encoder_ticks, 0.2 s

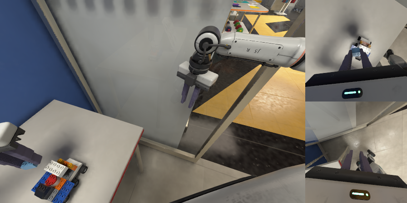R joints 95 55 -93 106 -87 90 -69, 449 -260 178, 0 1 -100, -87 -50 0, 28. L joints 88 75 -84 128 -89 93 -128, 352 311 178, 3 0 -100, -1 -100 0, 31. Torso joints 395. Base. Head -15 47. Camera 147 -21 564, 66 -18 -73, -26 -97 0
3130,2668,985,3251,1062,3068,1267,28,3049,2906,1091,3503,1033,3102,591,31,395,0,0,2048,1877,2583

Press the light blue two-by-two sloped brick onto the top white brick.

3130,2668,985,3250,1062,3068,1266,28,3036,2898,1095,3546,1016,3078,493,0,395,0,0,2048,1879,2583
